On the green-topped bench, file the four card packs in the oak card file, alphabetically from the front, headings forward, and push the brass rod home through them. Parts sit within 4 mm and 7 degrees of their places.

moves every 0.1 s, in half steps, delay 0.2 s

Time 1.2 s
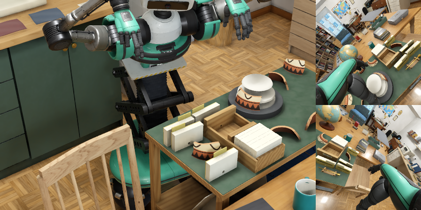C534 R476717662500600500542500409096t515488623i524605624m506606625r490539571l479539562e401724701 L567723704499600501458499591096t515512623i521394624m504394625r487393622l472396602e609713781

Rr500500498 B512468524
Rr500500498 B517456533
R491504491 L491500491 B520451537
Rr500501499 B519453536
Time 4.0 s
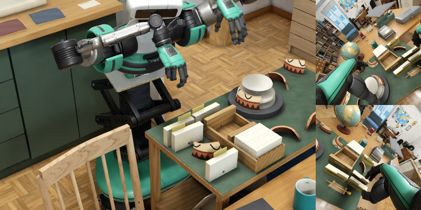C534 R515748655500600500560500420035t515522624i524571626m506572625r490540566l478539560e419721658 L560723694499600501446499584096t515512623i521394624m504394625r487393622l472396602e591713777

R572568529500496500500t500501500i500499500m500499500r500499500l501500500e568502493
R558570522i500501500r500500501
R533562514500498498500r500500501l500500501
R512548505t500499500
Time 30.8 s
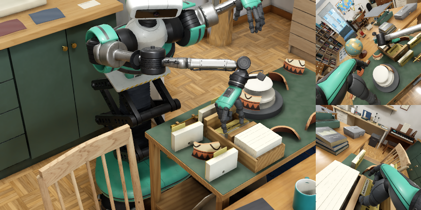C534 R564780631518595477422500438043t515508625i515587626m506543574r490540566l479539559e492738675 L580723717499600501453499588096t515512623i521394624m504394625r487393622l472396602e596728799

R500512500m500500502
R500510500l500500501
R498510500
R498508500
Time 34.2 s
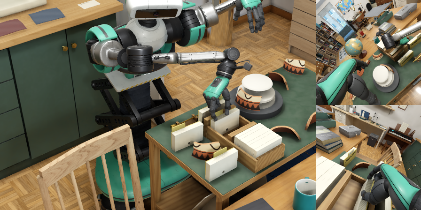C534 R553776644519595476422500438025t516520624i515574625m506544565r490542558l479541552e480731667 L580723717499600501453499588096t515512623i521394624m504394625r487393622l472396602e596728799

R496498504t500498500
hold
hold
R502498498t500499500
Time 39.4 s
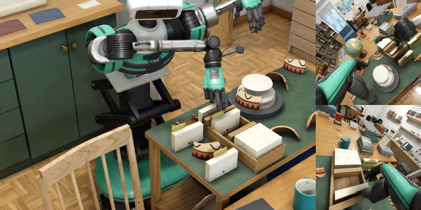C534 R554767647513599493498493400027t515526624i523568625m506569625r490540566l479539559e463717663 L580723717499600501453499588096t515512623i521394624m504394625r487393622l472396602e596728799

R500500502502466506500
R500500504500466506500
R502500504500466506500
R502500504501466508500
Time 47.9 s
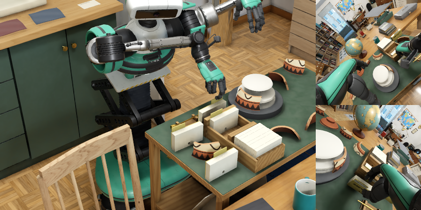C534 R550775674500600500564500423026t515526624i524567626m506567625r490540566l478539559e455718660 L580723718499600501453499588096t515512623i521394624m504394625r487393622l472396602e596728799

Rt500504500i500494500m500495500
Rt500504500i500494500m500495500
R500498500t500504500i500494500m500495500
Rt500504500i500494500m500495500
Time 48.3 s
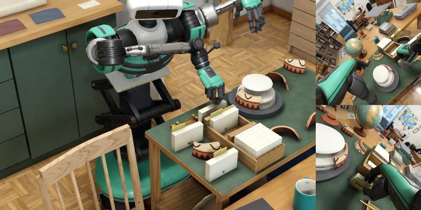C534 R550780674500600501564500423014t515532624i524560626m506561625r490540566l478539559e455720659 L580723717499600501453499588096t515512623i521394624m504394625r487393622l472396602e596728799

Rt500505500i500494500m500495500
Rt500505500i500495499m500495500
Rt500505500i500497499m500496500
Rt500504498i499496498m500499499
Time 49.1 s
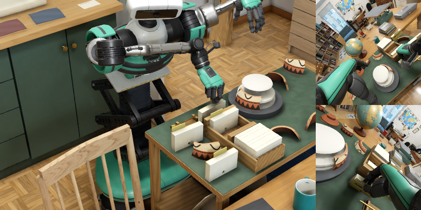C534 R550780674500600501564500423000t515538624i524552626m506553625r490540566l478539559e455720659 L580723717499600501453499588096t515512623i521394624m504394625r487393622l472396602e596728799

R500496500r500500497l500500498
R500486500l500500498
R500470500r500500497l500500498
R500448500e491476511
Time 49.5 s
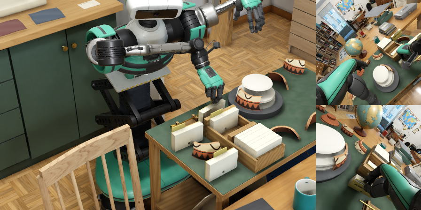C534 R550780674500600501564500423000t515539624i523551626m506553625r490540562l479540556e455720659 L580723717499600501453499588096t515512623i521394624m504394625r487393622l472396602e596728799

R498430500r500501497l500501498
R500412500
R500402502
R500406500r500501498l500501498
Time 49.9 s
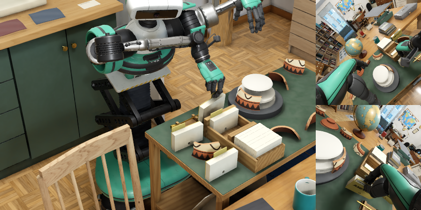C534 R550771674500600501564500423000t514539624i523551626m506553625r490540559l479540553e454716661 L580723717499600501453499588096t515512623i521394624m504394625r487393622l472396602e596728799

R498418500
R500438500
R500456502r499501499
R500478502
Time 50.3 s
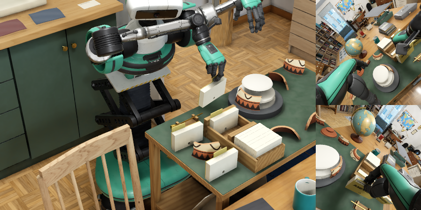C534 R550753674500600501564500423000t514539624i523551626m506553625r490541557l478542551e453711663 L580723717499600501453499588096t515512623i521394624m504394625r487393622l472396602e596728799

hold
hold
R511498481498502500500
R523498462498506502500
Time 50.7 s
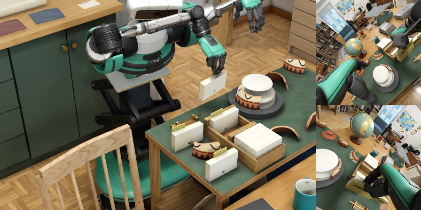C534 R550747674500600501564500423000t514539624i523551626m506553625r490542556l478542551e453710665 L580723717499600501453499588096t515512623i521394624m504394625r487393622l472396602e596728799

R538500441496508502500
R547500428494510500500e537506509
R552498420494510500500e543508513
R553500422494510500500e549512514
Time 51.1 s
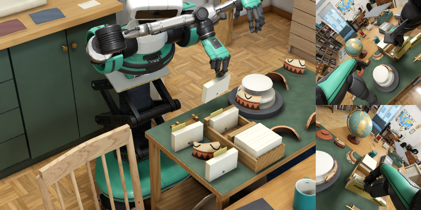C534 R554747667499600500562500421000t514539624i523551626m506553625r489542556l478542551e457711665 L580723717499600501453499588096t515512623i521394624m504394625r487393622l472396602e596728799

R547514430494510500500
R538528441494508498500
R521538464
R507538485498502498500
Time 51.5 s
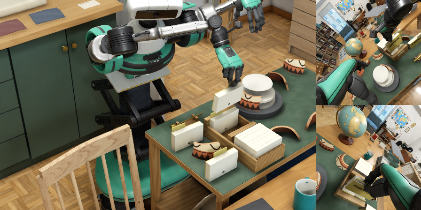C534 R564748652498600496556498417000t514539624i523551626m506553625r489542556l478542551e466713667 L580723717499600501453499588096t515512623i521394624m504394625r487393622l472396602e596728799

R500524500
hold
hold
hold
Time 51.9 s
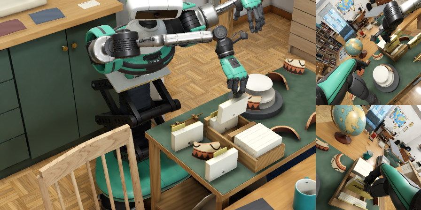C534 R567756647498600495554497416000t514539624i523551626m506553625r489542556l478542551e469717666 L580723717499600501453499588096t515512623i521394624m504394625r487393622l472396602e596728799

R498516500504502496500t503516494i498491497m499491495r500501500
R494534500507502491500
R492544499507502489500
R492540495505502492500
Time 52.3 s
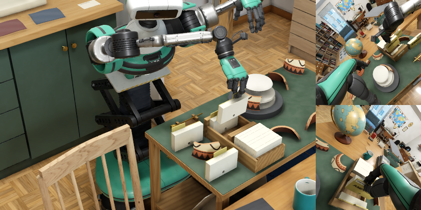C534 R567756647500600496554496416000t514539624i523551626m506553625r489542556l478542551e468717666 L580723717499600501453499588096t515512623i521394624m504394625r487393622l472396602e596728799

R496532496504502496500
R496522498504500498500
R494512496
R489504493500500500500
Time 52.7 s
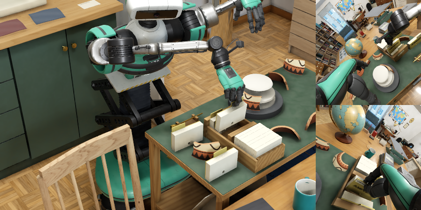C534 R566765646505600500552497415000t515539624i524551626m505553625r490543556l478542551e464720662 L580723717499600501453499588096t515512623i521394624m504394625r487393622l472396602e596728799

R496506498494500504500
R505512508491500511500
R507520518489498513500
R503524520491498513500
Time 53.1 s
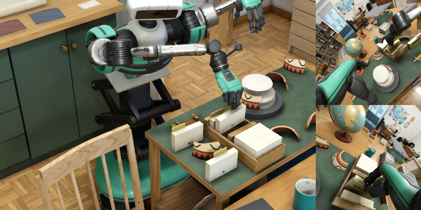C534 R565767646505600500553497415000t515539624i524551626m505553625r490543556l478542551e463721661 L580723717499600501453499588096t515512623i521394624m504394625r487393622l472396602e596728799

R497526518
R493524517
R493522511
R496520506
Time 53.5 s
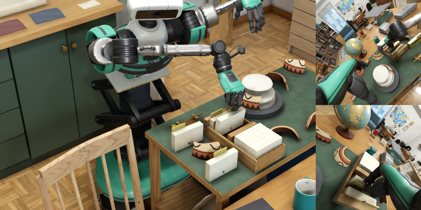C534 R566772649497600494554496416000t515539624i524551626m505553625r490543556l478542551e468721663 L580723717499600501453499588096t515512623i521394624m504394625r487393622l472396602e596728799

R498518504
R496514504
hold
hold
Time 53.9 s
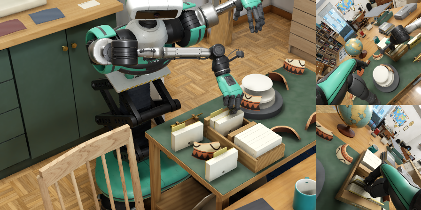C534 R565776650497600494554496416000t515539624i524551626m505553625r490543556l478542551e467722662 L580723717499600501453499588096t515512623i521394624m504394625r487393622l472396602e596728799

R502504502
hold
hold
Rt502508497i499496498m500495497
R502502502t501500500i500501500m500500501
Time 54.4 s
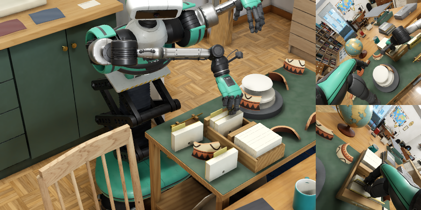C534 R565777651497600494554496416000t514539624i524551626m505553625r490543556l478542551e467722662 L580723717499600501453499588096t515512623i521394624m504394625r487393622l472396602e596728799

R502496502t500499500m500501500
R500486500t500499500i500502501m500502500
R500462498t500499499i500502500m500503499
R497442490t500498500i499503500m500503500
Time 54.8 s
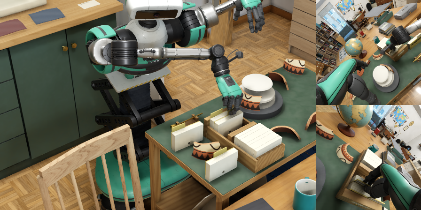C534 R565777651497600494554497416002t514537624i524552626m505554626r490543556l478542551e467722662 L580723717499600501453499588096t515512623i521394624m504394625r487393622l472396602e596728799

R487450459500498500500t501492500i499511499m500508500r500498503l500499503
R479472425502496500500t501487500i500517500m501513500r501497504e469498486
R471494400504496500500t501490500i501515500r500500505l501498506
R470500396504496498500i501509499r500500503l500499503
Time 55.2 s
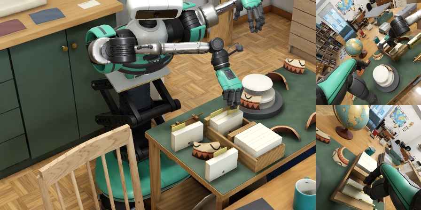C534 R563768646497600494555496416011t514532624i523557627m505559625r490542557l478541552e466720663 L580723718499600501453499588096t515512623i521394624m504394625r487393622l472396602e596728799

R470504394504496498500r500500502l500500503
R470500396504496498500r500500502l500500502
R470500396r500500503
R471502398502496498500r500500502
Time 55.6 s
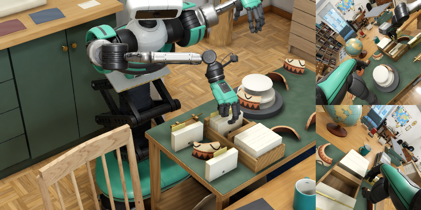C534 R557768625498600497557499418030t515524624i524569625m506569625r490541562l478540556e459723658 L580723717499600501453499588096t515512623i521394624m504394625r487393622l472396602e596728799

R473502400502496498500r500500502l501500501
R475506410502496498500r500500502
R483514437502498498500
R492522467r500499501l500499501
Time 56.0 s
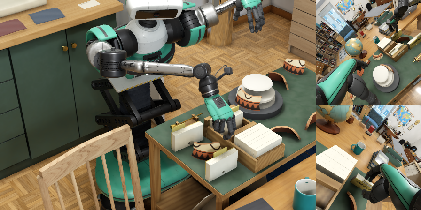C534 R551768604499600499559500419030t515524624i524569625m506569625r490541564l478540558e457729655 L580723717499600501453499588096t515512623i521394624m504394625r487393622l472396602e596728799

R497518486
hold
hold
hold
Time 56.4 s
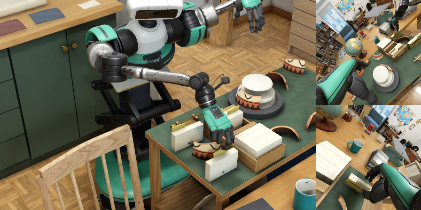C534 R550772598500600500560500420030t515524624i524569625m506569625r490540566l478539559e458732655 L580723717499600501453499588096t515512623i521394624m504394625r487393622l472396602e596728799

R500516500t500503500i500498500m500498500
R500534500t500505500i500495500m500496500
R498542498
R498534498t500504500i500495500m500496500
R500520498t500504500i500495500m500496500
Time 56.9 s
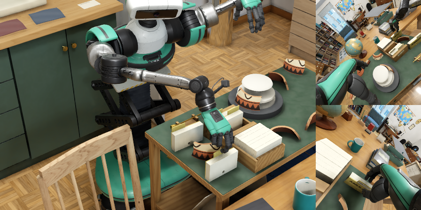C534 R550776598500600500560500420024t515527624i524566625m506566625r490540566l478539559e458734654 L580723717499600501453499588096t515512623i521394624m504394625r487393622l472396602e596728799

Ri500495500m500496500
Rt500504500i500495500m500496500
Rt500504500i500495500m501496500
Rt500504500i500495500m501496500
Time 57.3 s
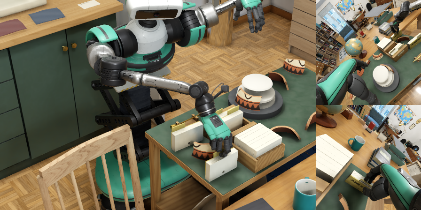C534 R550780597500600500560500420015t515531624i524560625m506562625r490540566l478539559e457736653 L580723717499600501453499588096t515512623i521394624m504394625r487393622l472396602e596728799

Rt500504500i500495500m500496500
Rt500504500i500494500m500495500
Rt500504500i500495500m500495500
Rt500504500i500498499m500495500
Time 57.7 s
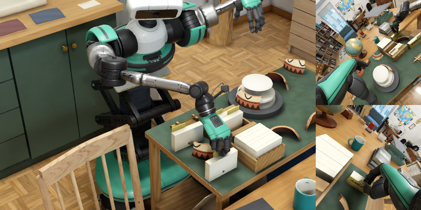C534 R550780597500600500560500420005t515536624i524555626m506557625r490540566l478539559e457736653 L580723717499600501453499588096t515512623i521394624m504394625r487393622l472396602e596728799

Rt500503499i499497499m500499500
Rt501509497i498494498m499498498r500500498l501500499
Rt501515494i498491497m499495497r500500497l501500497
Rt502517493i498490496m499494496
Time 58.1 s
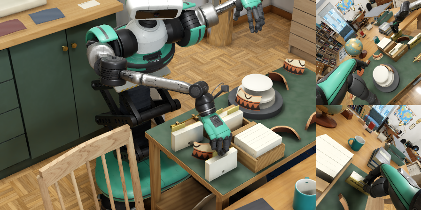C534 R550780597500600500560500420000t515538625i524553626m507553625r490540566l478539559e457736653 L580723717499600501453499588096t515512623i521394624m504394625r487393622l472396602e596728799

R498496500i497489496m500493497r500500497
R498486500i497490496r500500497l501501498
R500470500l501501498
R500450502t502516494m499492496r500500497l500501498
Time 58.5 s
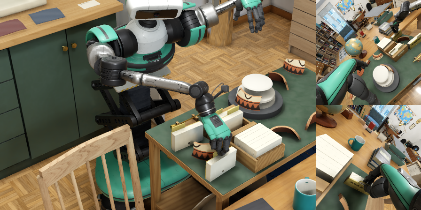C534 R549780597500600500560500420000t515539624i524551626m506553625r490540562l479539556e457736653 L580723717499600501453499588096t515512623i521394624m504394625r487393622l472396602e596728799

R500432502
R500414502r500501497l500500498
R500406500
R500410500l500501498
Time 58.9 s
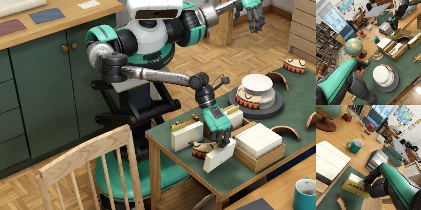C534 R549769597500600500560500420000t515539624i524551626m506553625r490540559l479540554e458733655 L580723717499600501453499588096t515512623i521394624m504394625r487393622l472396602e596728799

R500424502
R500442502r499501499
R500458500
R498476500
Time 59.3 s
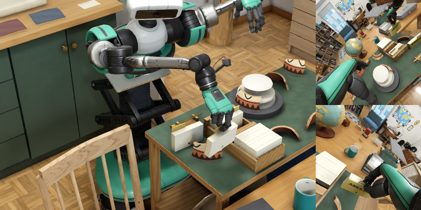C534 R550753597500600500560500420000t515539624i524551626m506553625r490541557l478541552e463727658 L580723717499600501453499588096t515512623i521394624m504394625r487393622l472396602e596728799

R498490500r500501499l500501499
hold
hold
hold
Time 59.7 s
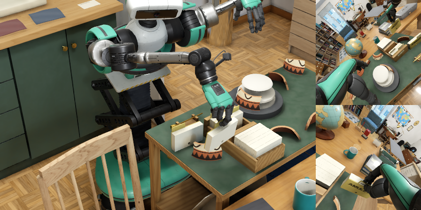C534 R549749597500600500560500420000t515539624i524551626m506553625r490542556l478542551e466725660 L580723717499600501453499588096t515512623i521394624m504394625r487393622l472396602e596728799

R510498521498500498500
R517498547496502498500
R527498572496504498500
R530496586496506500500e485474509
